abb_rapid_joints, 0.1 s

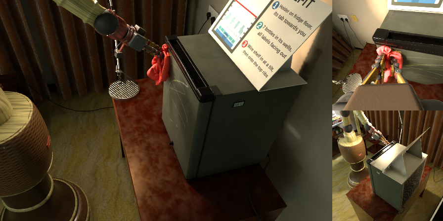R joints 0 11 5 114 -98 -17 84, 716 86 1207, 70 29 -65, 39 -92 0, 14. Torso joints 266. Base. Camera 561 -840 1780, 15 71 -69, 98 -17 5
MoveAbsJ [-0.4,10.7,5.5,113.6,-98.1,-17.0,83.5], vmax, fine, tool0;
g_MoveTo 14.2;
Set_torso [266.2];
Set_base [0.0,0.0,0.0];

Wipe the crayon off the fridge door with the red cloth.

MoveAbsJ [2.2,11.3,5.5,112.8,-98.5,-18.9,82.2], vmax, fine, tool0;
g_MoveTo 8.4;
